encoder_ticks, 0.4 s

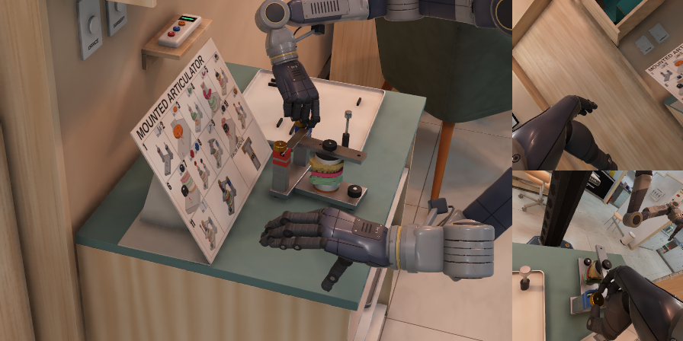R joints 45 75 -84 58 109 -97 -106, 493 -254 119, 0 -1 -100, -50 87 -1, 12, tips 17 27 107, 17 65 108, 6 44 67, -10 40 60, -21 40 54. L joints 10 39 50 101 45 -94 -57, 532 386 278, 65 -17 -74, -72 19 -67, 96, tips 15 12 123, 21 -106 124, 4 -106 125, -13 -107 122, -28 -104 102. Torso joints 560. Base. Camera 618 1324 1054, -2 -83 -56, -100 0 3
2557,2902,1087,2705,3291,939,844,12,17,27,107,17,65,108,6,44,67,-10,40,60,-21,40,54,2157,2489,2611,3201,2559,976,1405,96,15,12,123,21,-106,124,4,-106,125,-13,-107,122,-28,-104,102,560,0,0,2048

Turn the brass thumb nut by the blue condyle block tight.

2778,2841,1071,2981,3185,1257,1383,0,18,33,104,19,56,104,6,44,64,-10,41,57,-21,41,52,2156,2490,2610,3201,2558,976,1406,96,15,12,123,21,-106,124,4,-106,125,-13,-107,122,-28,-104,102,559,0,0,2048
